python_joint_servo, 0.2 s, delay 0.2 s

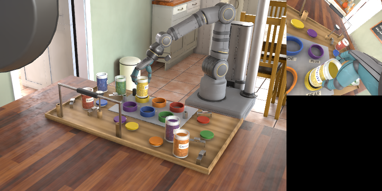R joints 31 -12 -12 128 0 27 -4, 344 -250 114, 0 0 -100, 77 -64 0, 49, tips 13 9 104, 20 70 105, 5 69 105. Torso joints 534. Base. Camera 1581 474 705, -78 -46 -42, -51 86 2
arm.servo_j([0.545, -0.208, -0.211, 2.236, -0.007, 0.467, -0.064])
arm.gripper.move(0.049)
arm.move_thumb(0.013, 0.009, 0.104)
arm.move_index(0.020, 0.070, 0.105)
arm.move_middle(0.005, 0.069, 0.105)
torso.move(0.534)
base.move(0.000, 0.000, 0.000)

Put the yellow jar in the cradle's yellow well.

arm.servo_j([0.552, -0.204, -0.204, 2.246, -0.025, 0.455, -0.054])
arm.gripper.move(0.034)
arm.move_thumb(0.015, 0.033, 0.100)
arm.move_index(0.019, 0.058, 0.104)
arm.move_middle(0.005, 0.056, 0.102)
